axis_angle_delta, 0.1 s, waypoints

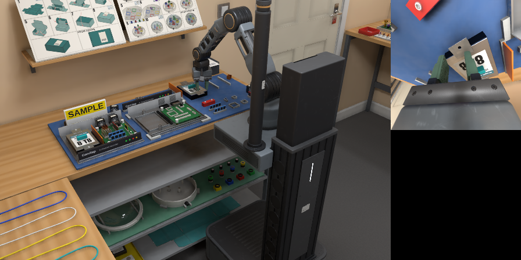R 526 20 930, 4 -1 -100, 40 92 1, 36. Base. Camera -1029 1065 1810, 72 -46 -52, -55 -83 -2

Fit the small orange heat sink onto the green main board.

position: 1.8 -4.8 0.0; rotation: 0.00 0.00 -1.00 6.5
base: 0.0 0.0 -0.1
